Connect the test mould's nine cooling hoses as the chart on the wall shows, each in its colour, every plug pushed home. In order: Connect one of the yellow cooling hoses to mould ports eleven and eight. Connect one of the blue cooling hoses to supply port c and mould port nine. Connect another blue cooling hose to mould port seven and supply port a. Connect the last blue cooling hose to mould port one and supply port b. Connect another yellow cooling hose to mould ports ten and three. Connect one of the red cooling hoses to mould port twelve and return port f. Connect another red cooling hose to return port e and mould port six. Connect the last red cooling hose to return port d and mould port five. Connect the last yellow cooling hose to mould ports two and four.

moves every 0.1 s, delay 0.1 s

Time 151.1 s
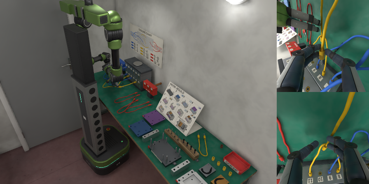C535 R442816726512596524434489574020t500481645i512518647m488518647e456741648 L435804755548570446460572557007t500512644i512489647m488486647e363736709

R498495500506504510500
R496497502503508511500
R496499503501510511500
R495500504500511511500
R495501504500511511500
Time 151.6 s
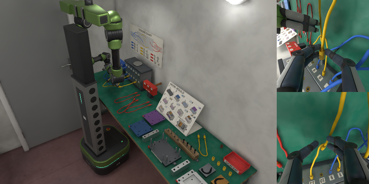C535 R441815727502595530440477577020t500481645i512518647m488518647e457740644 L435804755548570446460572557007t500512644i512489647m488486647e363736709

R495504504500510510500
R495507504500509508500
R496511504
R497513504500504503500
R498515504
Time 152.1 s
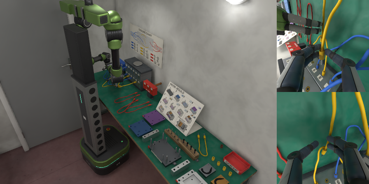C535 R439817729494595530453471584020t500481645i512518647m488518647e456740645 L435804755548570446460572557007t500512644i512489647m488486647e363736709

R498514504
R499510503
hold
hold
Rt500504500i500495500m500495500
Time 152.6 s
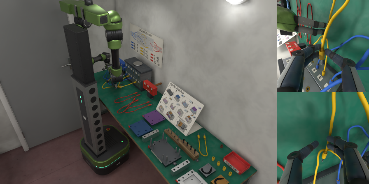C535 R438821730493595530455470584020t500481645i512518647m488518647e456741648 L435804755548570446460572557007t500512644i512489647m488486647e363736709

Rm500494500
Rt500504500i500495500m500494500
Rt500504500i500495500m500494500
Rt500504500i500495500m500494500
Rt500504500i500495500m500494500
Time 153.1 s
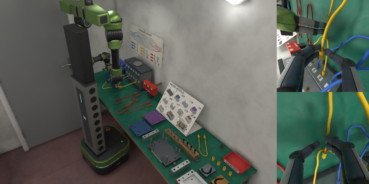C535 R438821730493595530455470584010t500485645i512512647m488512647e456741648 L435804755548570446460572557007t500512644i512489647m488486647e363736709

Rt500504500i500495500m500494499
Rt500504500i500495500m500494499
Rt500504500i500495500m500494500
Rt500504500i500495500
Rt500504500i500495500m500497500
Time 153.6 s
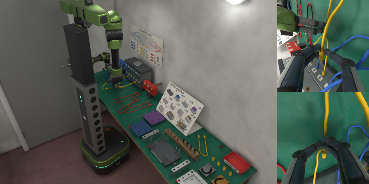C535 R438821730493595530455470584000t500491645i512505647m488503647e456741648 L435804755548570446460572557007t500512644i512489647m488486647e363736709

Rt500505500
Rt500506499
Rt500502499i500497499m500497499
Rt500511494i500490495m500491495
Rt500522487i500481490m500481490
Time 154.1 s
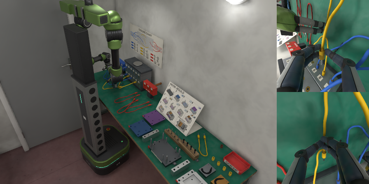C535 R438821730493595530455470584000t500494646i512502648m488502648e456741648 L435804755548570446460572557007t500512644i512489647m488486647e363736709

Rt500531478i500473483m500473483
Rt500532477i500473482m500473483
Rt500529479
Rt500522483i500481487m500481487
Rt500517487i500486490m500486490
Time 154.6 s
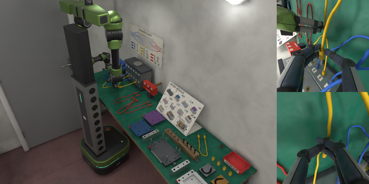C535 R438821730493595530455470584000t500508638i512489641m488490641e456741648 L435804755548570446460572557007t500512644i512489647m488486647e363736709

hold
hold
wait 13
R500494499
R501487498i500486491m500486491
R501480498500499500500t500507495i500497497m500497497
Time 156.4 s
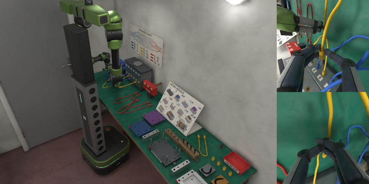C535 R438821730493595530455470584000t500508638i512489640m488489640e456741648 L435804755548570446460572557007t500512644i512489647m488486647e363736709

R501477498t500486504i500517504m500517504
R500478499t500474507i500530506m500530506
R499482500t500473507
R499488501t500471508i500527506m500527506
Ri500525507
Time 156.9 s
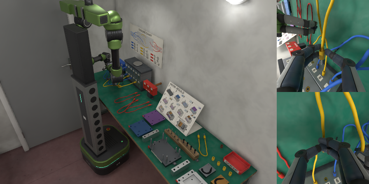C535 R439813730493595530454470584000t500504637i512497639m488497639e456740646 L435804755548570446460572557007t500512644i512489647m488486647e363736709

R499497500m500525508
Rt500486504
hold
hold
hold
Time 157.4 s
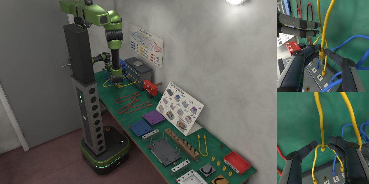C535 R438812730493595530454470584027t500477645i512521646m488522647e456740646 L435804755548570446460572557007t500512644i512489647m488486647e363736709

R500502500499498503500t500501500m500499500
R500505501499496505500
R500507502498495508500
R500508502499495508500
R500508502498495509500
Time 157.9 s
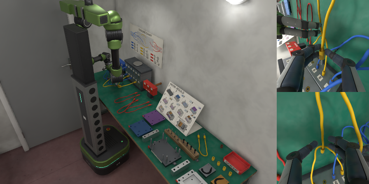C535 R438814730487595528453469583026t500478645i512521646m488521647e456741646 L435804755548570446460572557007t500512644i512489647m488486647e363736709

R500509502499495509500
R500509502499494509500
R500509502499494509500
R500508502498494508500
R500507502498495508500
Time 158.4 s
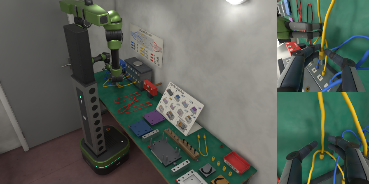C535 R438817731474593525451465580026t500478645i512521646m488521647e455741648 L435804755548570446460572557007t500512644i512489647m488486647e363736709

R500505501
hold
hold
Rt500504500i500497500m500496500
Rt500505500i500496500m500495500
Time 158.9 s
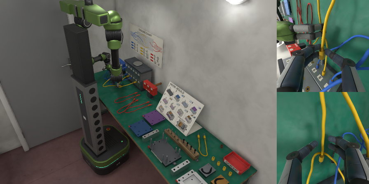C535 R438819732468592522450463579026t500478645i512521646m488521647e455741650 L435804755548570446460572557007t500512644i512489647m488486647e363736709

Rt500505500m500495500
Rt500505500i500496500m500495500
Rt500505500i500496500m500495500
Rt500505500i500496500m500495500
Rt500505500i500496500m500495500
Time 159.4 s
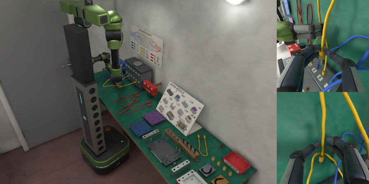C535 R438819732468592522450463579011t500486645i512515646m488513647e455741650 L435804755548570446460572557007t500512644i512489647m488486647e363736709

Rt500505500i500496500m500495500
Rt500505500i500496500m500495500
Rt500505500i500496501m500494500
Rt500507499i500495500m500493499
Rt500502499i500494500m500492499
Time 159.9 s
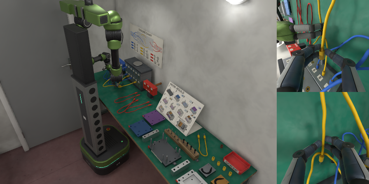C535 R438819732468592522450463579005t500489647i512512648m488510648e455741650 L435804755548570446460572557007t500512644i512489647m488486647e363736709

Ri500492499m500496498
Ri500492499
Ri500491498
Rt500510496i500492497m500492497
Rt500523488i500483491m500482492
